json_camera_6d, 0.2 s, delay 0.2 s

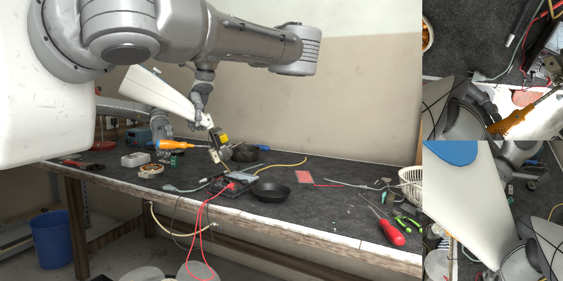R -45 -45 989, 7 96 -26, -33 27 90, 5, tips 17 41 131, 25 66 133, 7 60 131, -11 68 129. L -130 11 1011, 31 25 -92, 6 -97 -25, 18, tips 15 -31 134, 25 -63 135, 8 -67 134, -11 -66 131. Camera 389, -1 -98 -22
{"right": {"position": [-0.045, -0.045, 0.989], "rotation": [-0.940, -0.020, -0.341, -0.334, 0.272, 0.903], "gripper": 0.005, "thumb": [0.017, 0.041, 0.131], "index": [0.025, 0.066, 0.133], "middle": [0.007, 0.060, 0.131], "ring": [-0.011, 0.068, 0.129]}, "left": {"position": [-0.130, 0.011, 1.011], "rotation": [0.950, -0.024, 0.312, 0.056, -0.968, -0.246], "gripper": 0.018, "thumb": [0.015, -0.031, 0.134], "index": [0.025, -0.063, 0.135], "middle": [0.008, -0.067, 0.134], "ring": [-0.011, -0.066, 0.131]}}

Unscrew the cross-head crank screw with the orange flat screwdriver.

{"right": {"position": [-0.045, -0.048, 0.989], "rotation": [-0.941, -0.006, -0.339, -0.329, 0.265, 0.906], "gripper": 0.000, "thumb": [0.008, 0.066, 0.120], "index": [0.023, 0.056, 0.131], "middle": [0.006, 0.057, 0.130], "ring": [-0.010, 0.059, 0.125]}, "left": {"position": [-0.133, 0.006, 1.010], "rotation": [0.950, -0.022, 0.311, 0.058, -0.968, -0.246], "gripper": 0.003, "thumb": [0.009, -0.069, 0.116], "index": [0.022, -0.048, 0.129], "middle": [0.006, -0.054, 0.128], "ring": [-0.011, -0.062, 0.130]}}
